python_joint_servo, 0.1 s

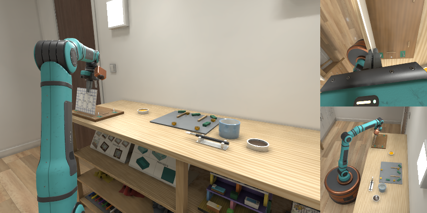R joints -60 12 80 9 97 135, 374 615 1015, -22 -6 -97, 94 25 -23, 2. Base. Camera 36 -621 1180, 58 78 -23, 80 -60 -2
arm.servo_j([-1.050, 0.217, 1.389, 0.160, 1.696, 2.364])
arm.gripper.move(0.002)
base.move(0.000, 0.000, 0.000)

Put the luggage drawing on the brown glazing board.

arm.servo_j([-1.051, 0.216, 1.406, 0.155, 1.677, 2.369])
arm.gripper.move(0.000)
